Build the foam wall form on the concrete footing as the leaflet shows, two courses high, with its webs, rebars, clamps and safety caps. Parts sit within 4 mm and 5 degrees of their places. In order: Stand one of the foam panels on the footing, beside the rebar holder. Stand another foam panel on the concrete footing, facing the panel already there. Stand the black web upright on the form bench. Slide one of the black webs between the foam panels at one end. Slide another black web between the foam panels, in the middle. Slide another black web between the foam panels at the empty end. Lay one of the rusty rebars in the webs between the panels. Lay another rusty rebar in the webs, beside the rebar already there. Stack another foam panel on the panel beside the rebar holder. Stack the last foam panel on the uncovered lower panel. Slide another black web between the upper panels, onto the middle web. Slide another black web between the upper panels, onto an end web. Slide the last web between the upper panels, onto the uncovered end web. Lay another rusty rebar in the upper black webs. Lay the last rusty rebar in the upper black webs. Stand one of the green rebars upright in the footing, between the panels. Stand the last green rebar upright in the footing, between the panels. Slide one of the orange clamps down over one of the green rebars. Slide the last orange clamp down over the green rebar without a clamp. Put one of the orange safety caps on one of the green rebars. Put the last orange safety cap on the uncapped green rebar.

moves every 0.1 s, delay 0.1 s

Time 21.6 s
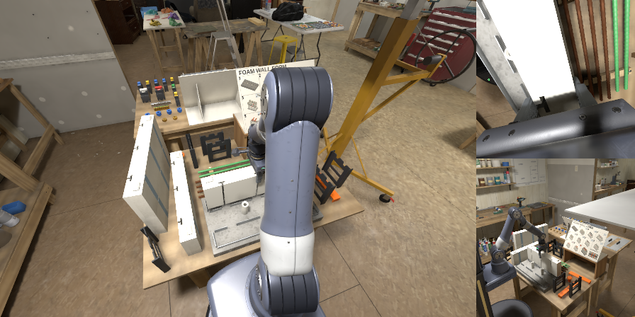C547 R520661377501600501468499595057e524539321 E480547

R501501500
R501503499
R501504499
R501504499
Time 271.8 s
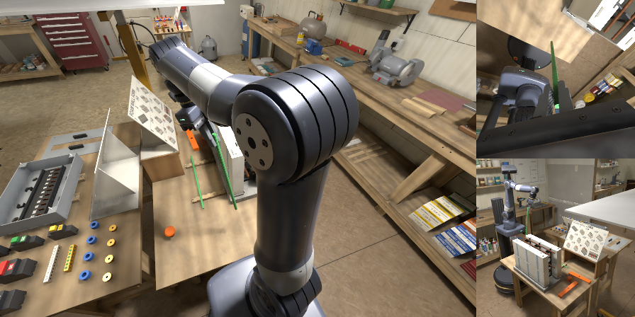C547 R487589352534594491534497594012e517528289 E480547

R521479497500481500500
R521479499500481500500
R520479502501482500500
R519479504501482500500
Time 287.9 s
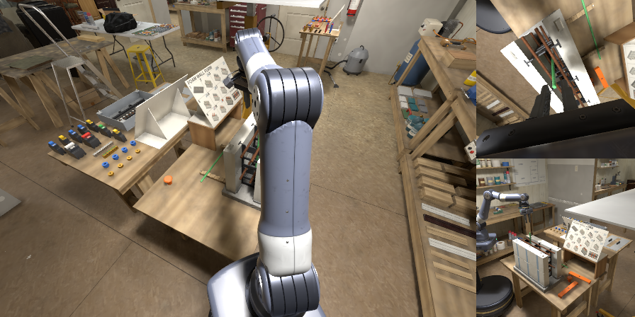C547 R509601410508599512425498567021e520538320 E480547

R463512475498518504500
R465515476498518505500
R467516477498518505500
R469517479498518505500
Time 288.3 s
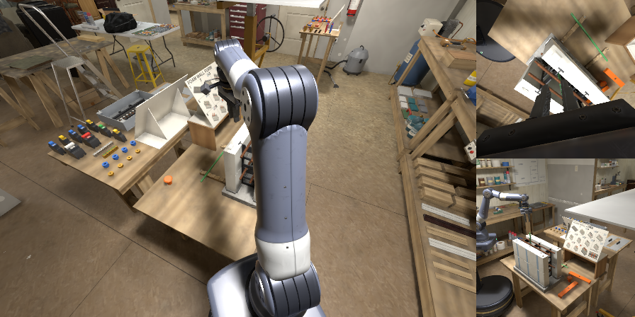C547 R494607400505600507447497585021e515536315 E480547

R470518479499518505500
R471519480500518505500
R472520481500518505500
R473522483500518505500
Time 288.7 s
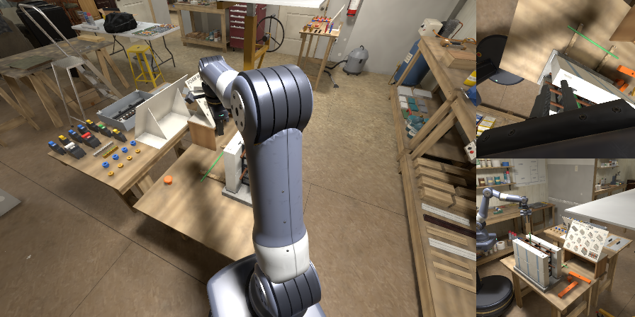C547 R480616391500600506473494596021e512535312 E480547

R476523484501518505500
R477525485501518505500
R478526486501518505500
R479528487501519505500
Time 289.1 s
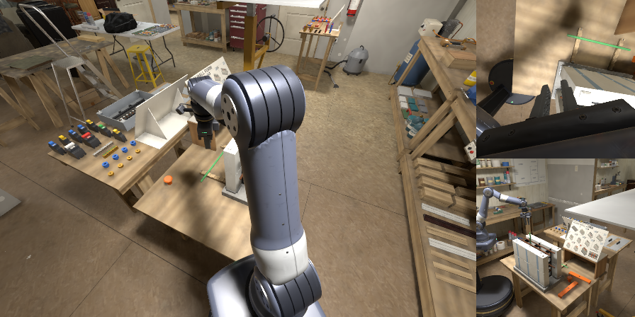C547 R470627384495600508501492600021e509535310 E480547

R481530488502519505500
R483531489502518505500
R485532490503518505500
R486532491503518504500
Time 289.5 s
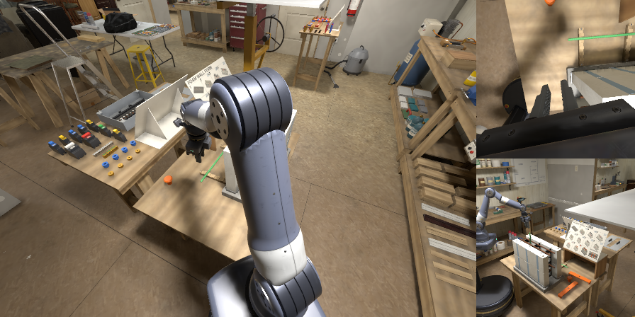C547 R462641380490599513530490595021e505537311 E480547

R487534492503518504500
R488535493503518504500
R490537493504518503500
R491538494504518503500
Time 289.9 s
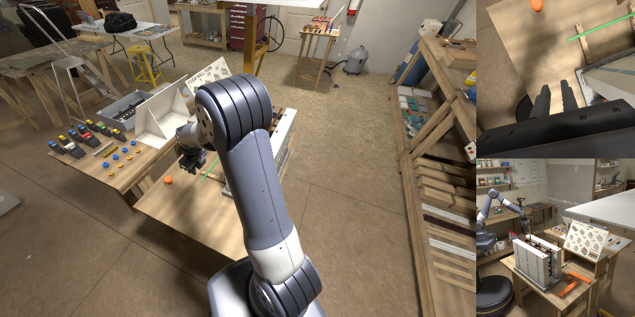C547 R456657376491597521555488582021e498541315 E480547

R492539496504518503500
R494541497504518503500
R495543496504519502500
R496545497505519502500
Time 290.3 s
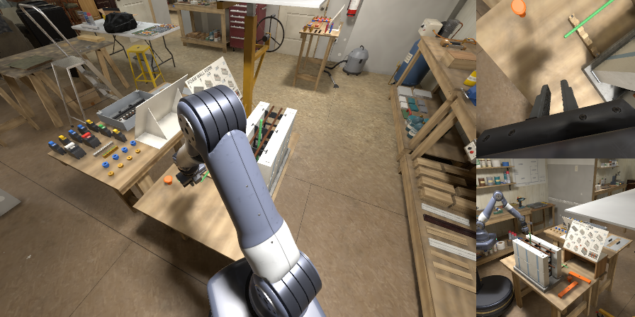C547 R453676375494596529576486563021e488550321 E480547

R497546499505518502500
R499547499504517502500
R500542499504515501500
R501535499503512501500
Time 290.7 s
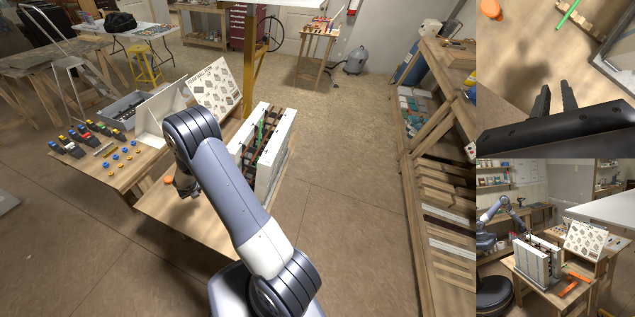C547 R452696374501593535590484541021e477564328 E480547

R501525500502508501500
R501515500502505500500
R501507500
hold
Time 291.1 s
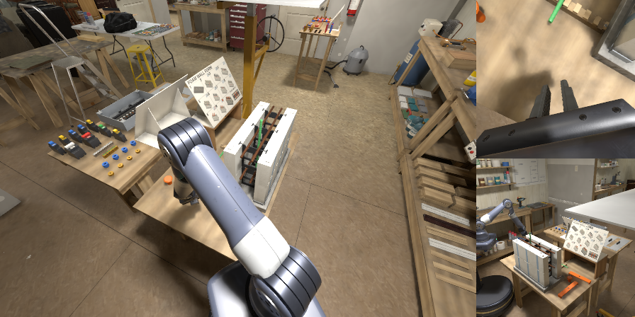C547 R452705374504593538593483533021e472571330 E480547

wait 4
R502499500
hold
R501499500
hold
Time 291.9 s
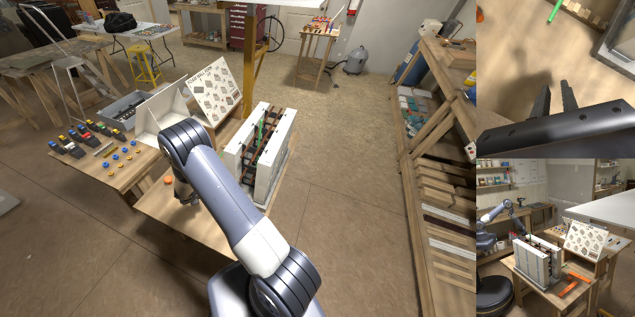C547 R452704375504593538593483533021e473571330 E480547

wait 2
B501505495
B502513487
R500500500500501500500 B504522479
B506530471
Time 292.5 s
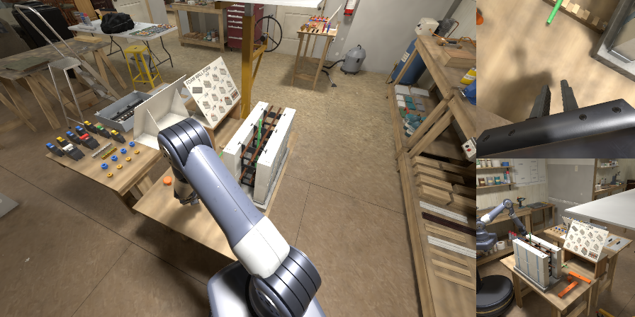C547 R452704374504593538593483533021e471571331 E480547

R500499500500500500500 B508538463
B509545455
R500500499 B510551449
B512556443
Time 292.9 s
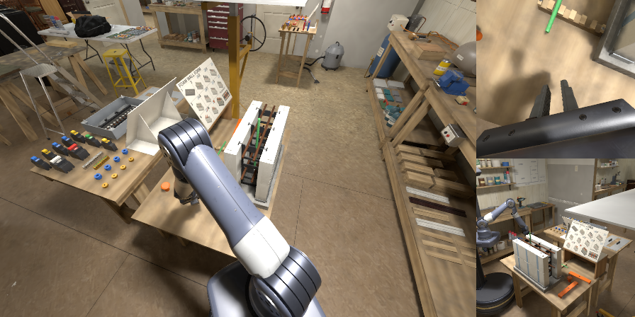C547 R452704375504593538593483533021e472571330 E480547

B514560440
B515564436
B515566433
B515567432
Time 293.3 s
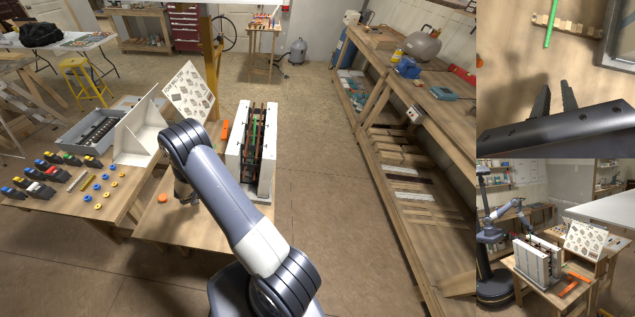C547 R452705375504593538593483533021e471571331 E480547

R501499500 B515567433
B515565435
B514563437
B513559441
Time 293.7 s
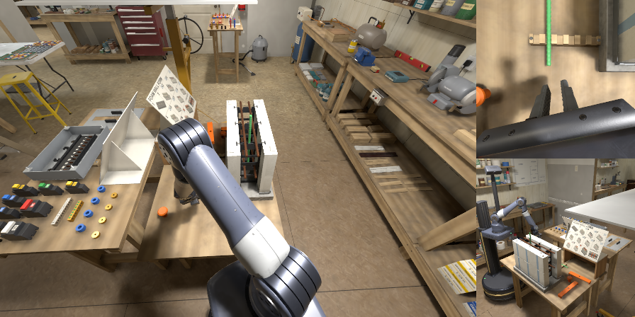C547 R452704375504593538593483533021e471571331 E480547

B511553447
B510547453
B509541459
B507534467
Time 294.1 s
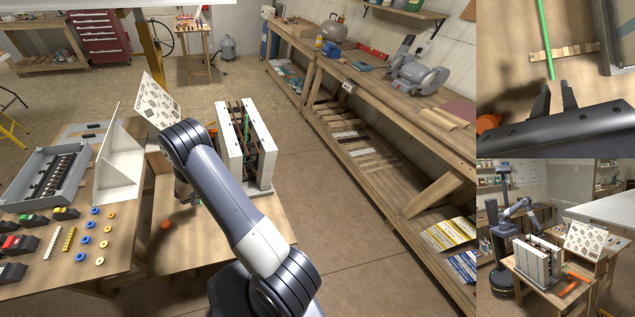C547 R453704375504593538593483533021e473571331 E480547

B504525475
B502516483
B501507493
hold
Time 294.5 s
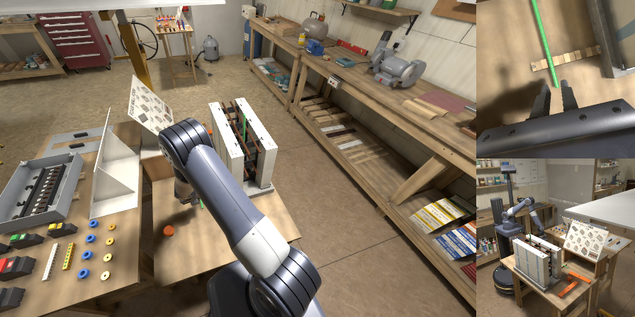C547 R453704375504593538593483533021e473571330 E480547

hold
hold
R500502499
R500506499
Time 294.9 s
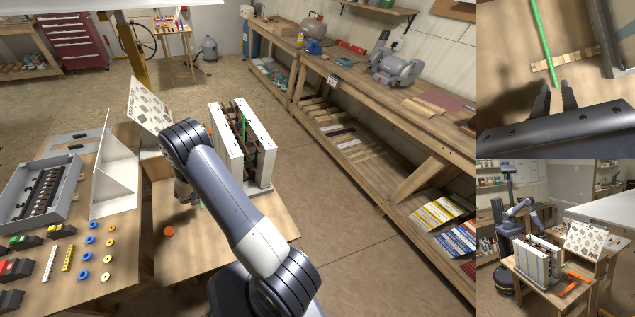C547 R452705375504593538593483533021e472572330 E480547

R499512500
R498515500
R498513499
R500508499
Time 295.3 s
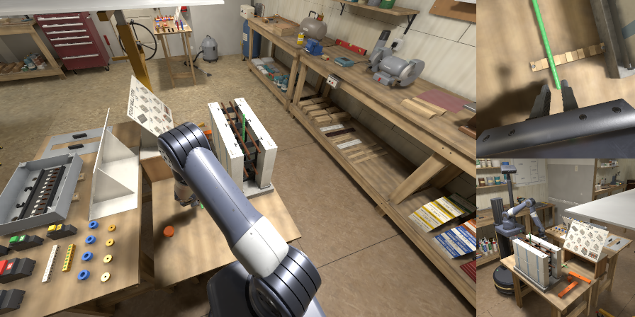C547 R451710374504593538593483533021e470577332 E480547

R500503500
hold
R501499499
hold
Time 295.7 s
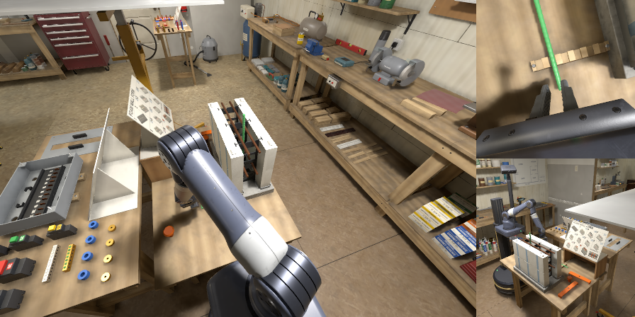C547 R451712374504593538593483533021e470577332 E480547

hold
R501501500
R501503501
R502505502
R503507504500501500500
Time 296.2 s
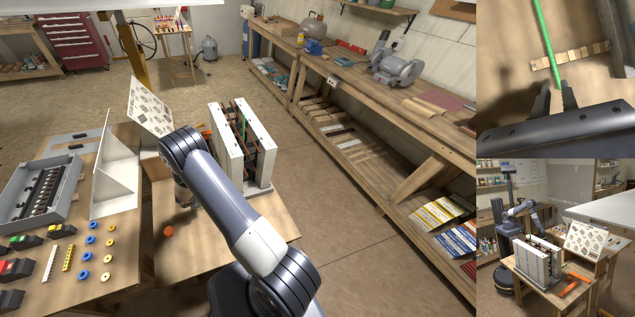C547 R451713375504593538593483533021e469579333 E480547

R503510505
R503513506
R503516507
R503517507
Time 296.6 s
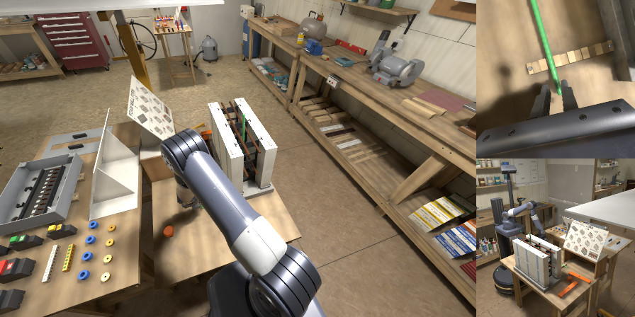C547 R452718377504593537593483532021e469585336 E480547

R502516507
R502515506
R501512505
R501508503
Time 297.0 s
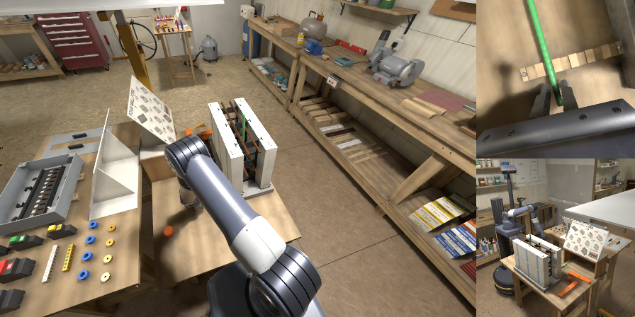C547 R453726380504593537593483532021e469591339 E480547

R501505502
R501502501500500500496
hold
R500500500501500500496
